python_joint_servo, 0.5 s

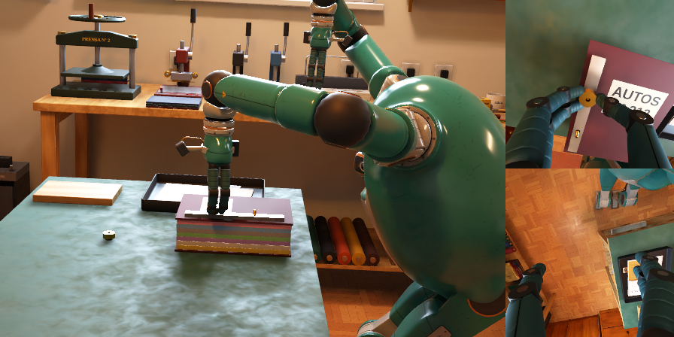R joints 136 89 -54 125 137 -112 -10, 308 -226 280, 0 0 -100, 0 100 0, 126, tips 0 -75 146, 12 74 147, -12 74 147. L joints 93 105 -55 117 106 -90 152, 427 376 98, 1 0 -100, 40 -92 0, 15, tips 0 16 144, 12 -16 145, -12 -16 146. Torso joints 366. Base. Camera 79 1731 538, 19 -95 -25, -98 -21 5
right.servo_j([2.379, 1.548, -0.942, 2.180, 2.383, -1.954, -0.171])
right.gripper.move(0.126)
right.move_thumb(0.000, -0.075, 0.146)
right.move_index(0.012, 0.074, 0.147)
right.move_middle(-0.012, 0.074, 0.147)
left.servo_j([1.615, 1.835, -0.960, 2.043, 1.847, -1.570, 2.652])
left.gripper.move(0.015)
left.move_thumb(0.000, 0.016, 0.144)
left.move_index(0.012, -0.016, 0.145)
left.move_middle(-0.012, -0.016, 0.146)
torso.move(0.366)
base.move(0.000, 0.000, 0.000)

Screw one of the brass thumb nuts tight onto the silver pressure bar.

left.servo_j([1.559, 1.842, -0.902, 2.044, 1.853, -1.574, 1.566])
left.gripper.move(0.000)
left.move_thumb(0.000, -0.016, 0.126)
left.move_index(0.012, 0.008, 0.134)
left.move_middle(-0.012, 0.009, 0.133)
